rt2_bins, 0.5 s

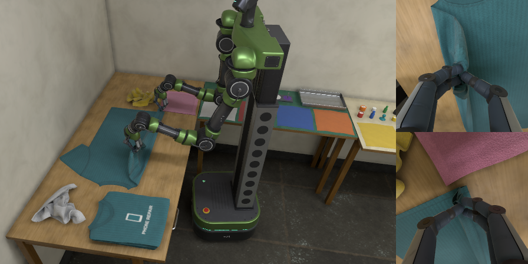R 469 -308 826, 0 0 -100, -88 47 0, 0, tips 0 -5 141, 12 8 145, -12 7 144. L 596 169 891, 0 0 -100, 90 -44 0, 0, tips 0 6 141, 12 -7 144, -12 -7 144. Base. Camera 360 1441 2113, -7 -76 -65, -100 5 5

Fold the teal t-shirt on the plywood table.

0 140 126 116 128 128 128 254 128 128 128 128 128 128 128 128 128 161 122 99 128 128 128 255 128 128 128 128 128 128 128 128 128 128 128 128
